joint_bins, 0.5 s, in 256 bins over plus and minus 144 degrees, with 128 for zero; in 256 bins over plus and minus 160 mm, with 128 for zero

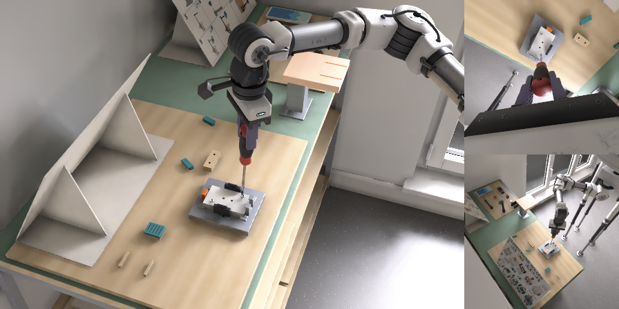R joints 47 101 -80 95 -78 99 7, 763 16 1075, 1 1 -100, 68 -73 0, 31. Torso joints 679. Base. Camera 500 813 1841, 25 -67 -70, -94 -34 0

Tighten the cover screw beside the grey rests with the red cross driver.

127 127 128 127 127 129 72 50 128 128 128 128
